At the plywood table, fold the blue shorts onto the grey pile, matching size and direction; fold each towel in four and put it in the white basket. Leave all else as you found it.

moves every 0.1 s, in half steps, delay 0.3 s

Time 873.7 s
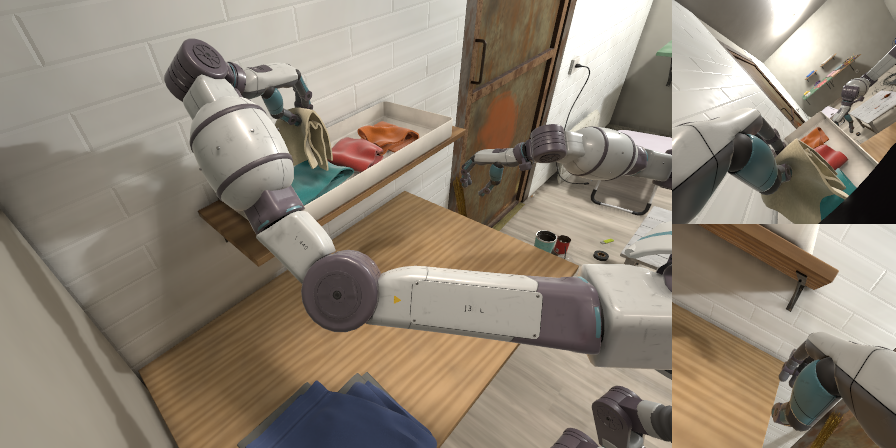C538 R592676506475596512434474571037t521529653i530587655m505587654e734667486 L468583450521590538435542437002t523448651i530424655m505429654e490614349

L500510500
L500522498e498512484
L500530498e496514479
L498530498
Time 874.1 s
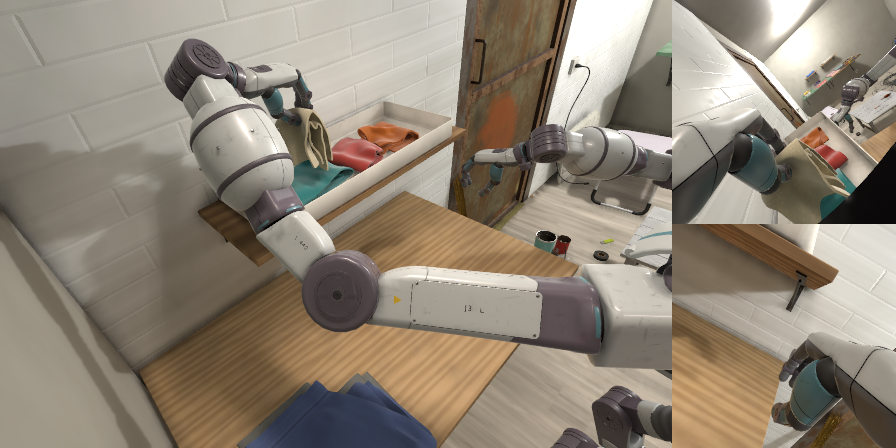C538 R592676506475596512434474571037t521529653i530587655m505587654e734667486 L468583450521590538435542437002t523448651i530424655m505429654e490614349

L498532496
L496532496
L491528491
L487526487498500500500
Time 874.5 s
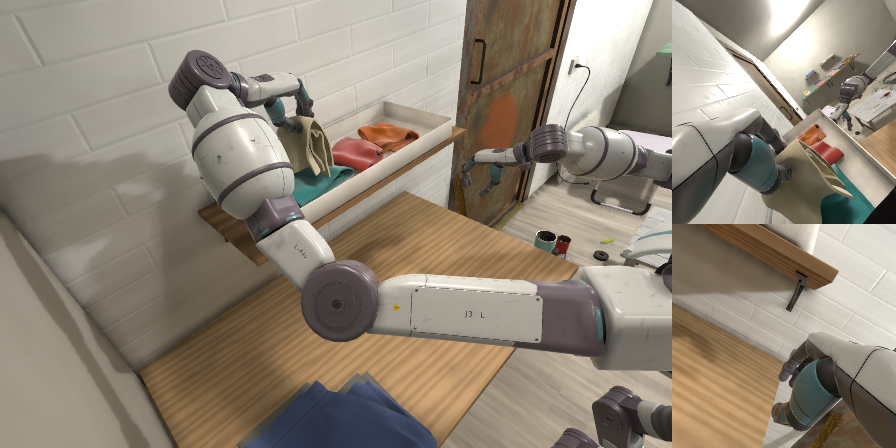C538 R592676505475596512434474571037t521529653i530587655m505587654e734667486 L468588450521590538435542437002t523449651i530424655m505429654e489617345

L482520482
L478516480498500502500
L474514477498500502500
L474514475496500502500
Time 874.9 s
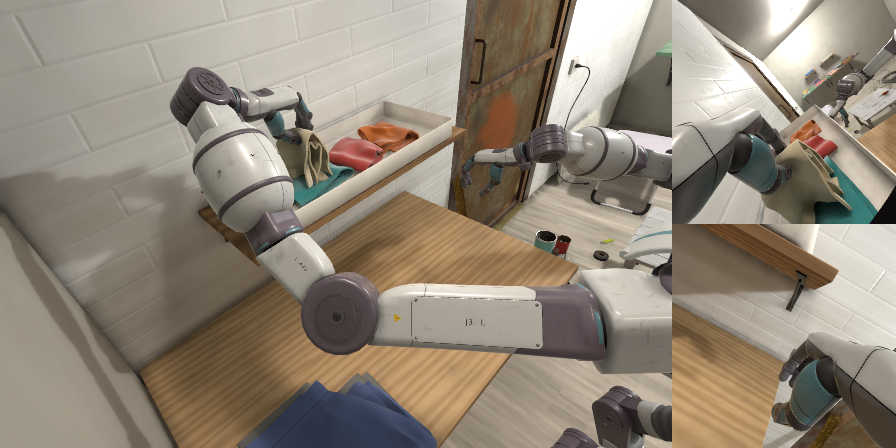C538 R592676506475596512434474571037t521529653i530587655m505587654e734667486 L466594448521590538435542437002t523449651i530424655m505429654e489621342

L474516475496500504500
L474516477496500504500
L476518477495500506500
L476518477495500506500
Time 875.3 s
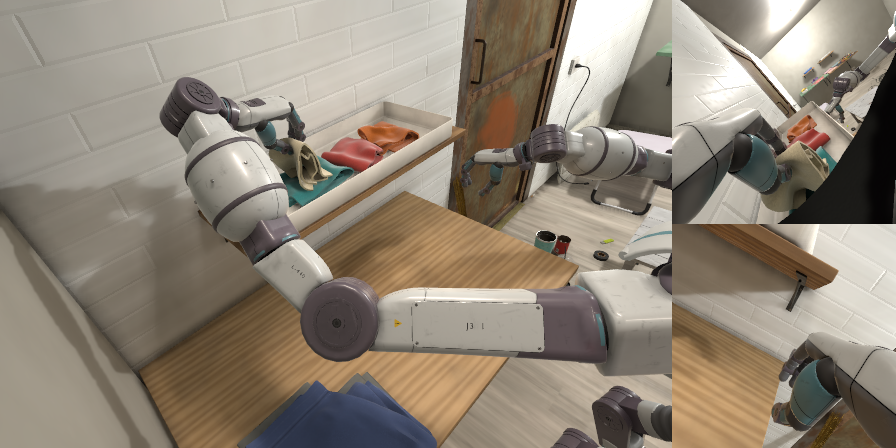C538 R592676506475596512434474571037t521529653i530587655m505587654e734667486 L461597443520591536435540436002t523449651i530424655m505429654e488621340

L476518479495500506500
L478518480495500506500
L478518480493500505500
L480518480493500505500e497488488
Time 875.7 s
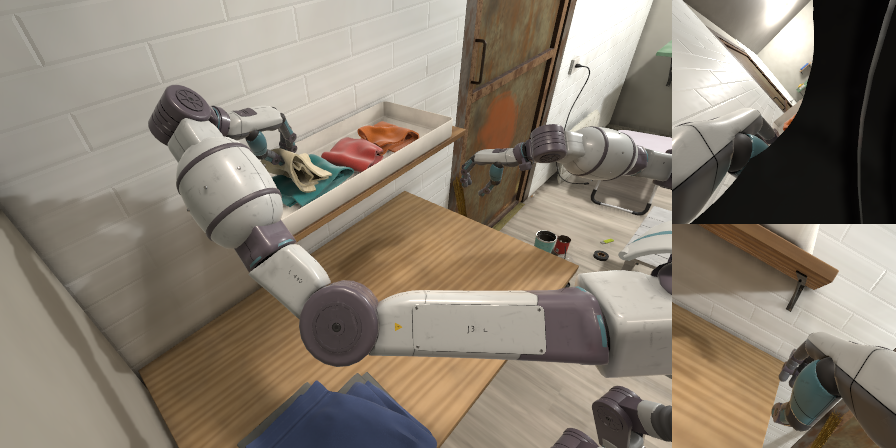C538 R592676506475596512434474571037t521529653i530587655m505587654e734667486 L456601438517593534433536435002t523449651i530424655m505429654e488621338

L480516480493500505500e499490488
L480514480493500507500
L482514482493500509500
L482512484491500509500
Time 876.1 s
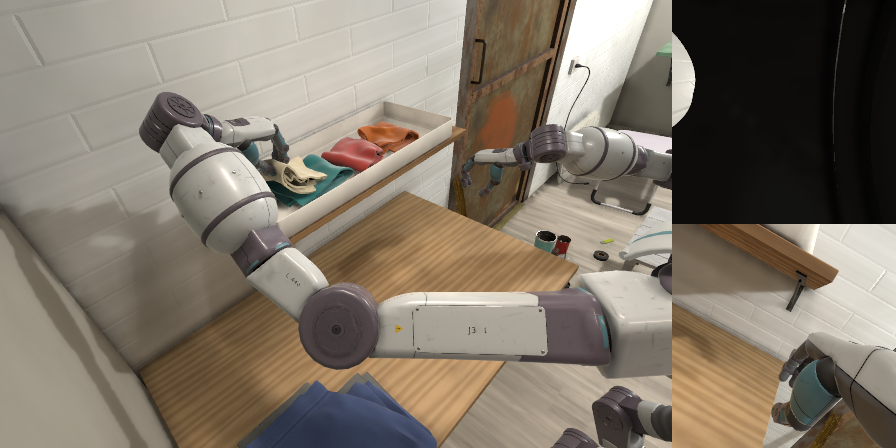C538 R592676506475596512434474571037t521529653i530587655m505587654e734667486 L451605434514594530432531434002t523449651i530424655m505429654e488620336

L482510484491500509500t502473488
L484508484491500507500
L489506489i499524491
L496502496498500502500
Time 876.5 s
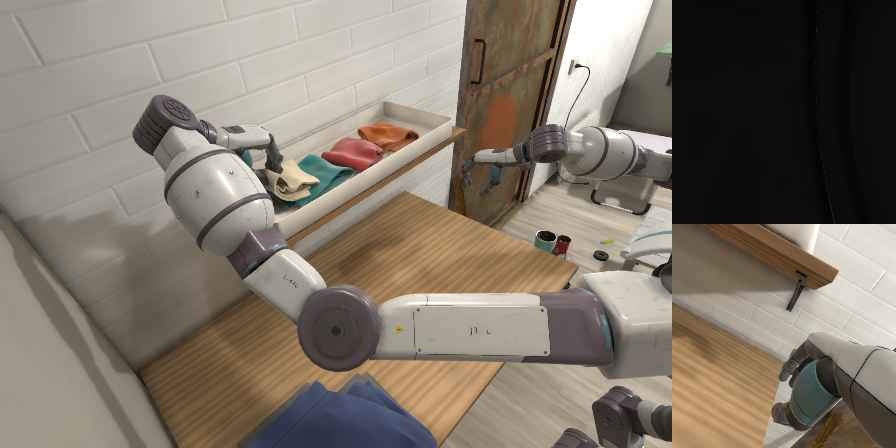C538 R592676506475596512434474571037t521529653i530587655m505587654e734666486 L447608430509596525431524432002t523449651i530425655m505429654e488619335

hold
L500500500500500502500i500524490
Lt503472487
Le498494496
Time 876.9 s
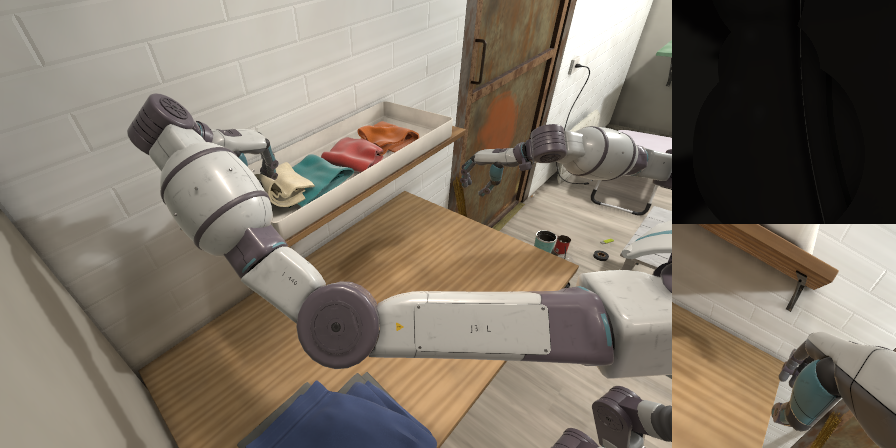C538 R592676506475596512434474571037t521529653i530587655m505587654e734666486 L445610427506597522430519431002t523450651i529425655m505430654e488617335

L500500502e499484486
Le498472478
Le498470478
Le500472476
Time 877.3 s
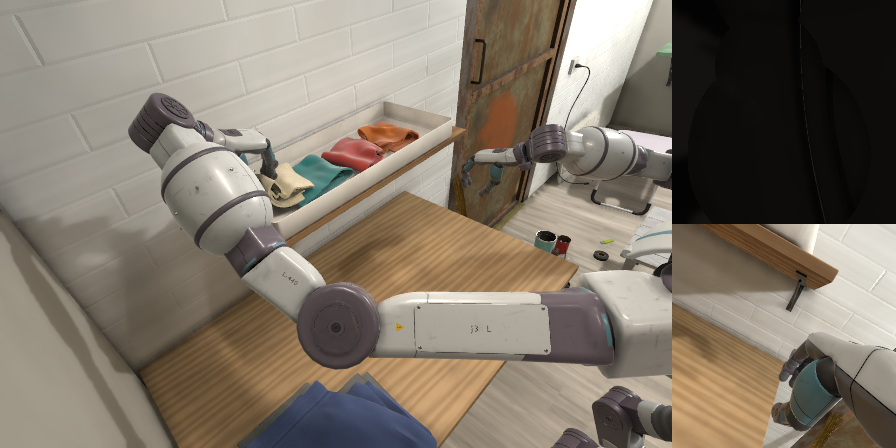C538 R592676506475596512434474571037t521529653i530587655m505587654e734667486 L445610427505598521430519431002t523450652i528425655m505430654e488617335

Le500476480
Le500472480
Le500470480
Re502498500 Le502470480
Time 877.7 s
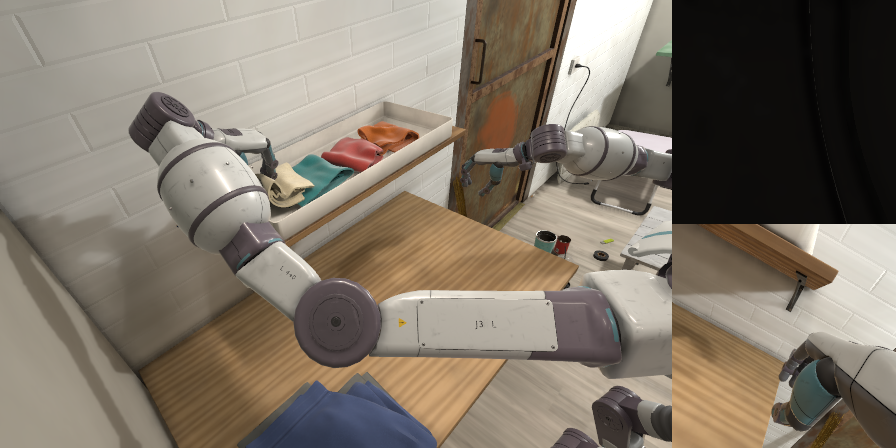C538 R592676506475596512434474571037t521529653i530587655m505587654e734666486 L445610427505598521430519431002t523450652i528425655m505430654e488611330

Le504474484
Le504470484
Le503472486
Li501524490
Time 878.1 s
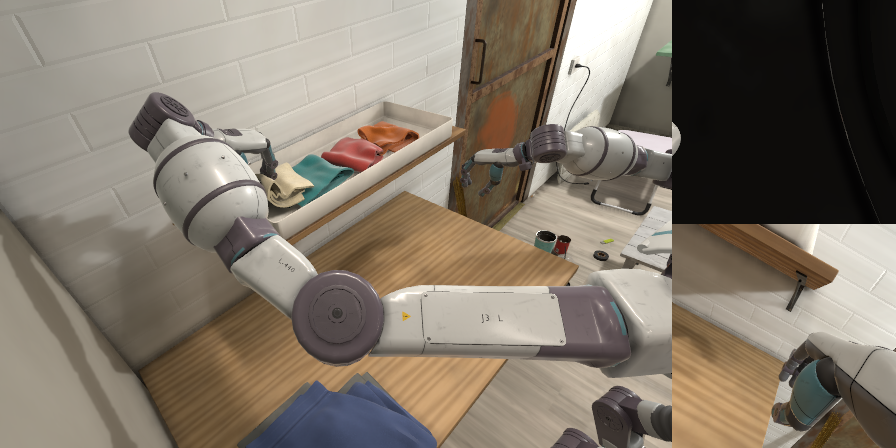C538 R592676506475596512434474571037t521529653i530587655m505587654e734667486 L445610427505598521430519431002t523450652i528425655m505430654e488605326

hold
hold
hold
L509490507504496498500
